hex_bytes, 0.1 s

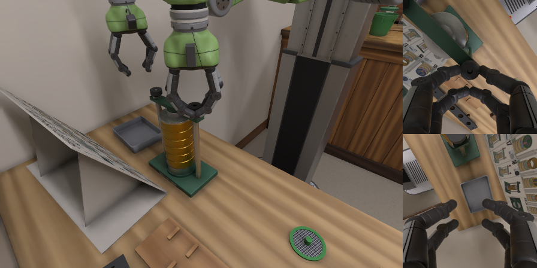R -185 205 582, 0 100 0, -90 0 -44, 38, tips 18 -27 147, 18 27 147, -18 27 147, -18 -27 147. L -20 222 376, 0 100 0, 100 0 3, 24, tips 18 20 146, 18 -20 146, -18 -6 142, -18 6 142. Camera 464, -2 60 80, 100 3 0

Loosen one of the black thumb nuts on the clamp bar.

800800800800800800B1F8008008008008008008008008008008008008088317F580080253CEDA800800800800800800800800800800800800
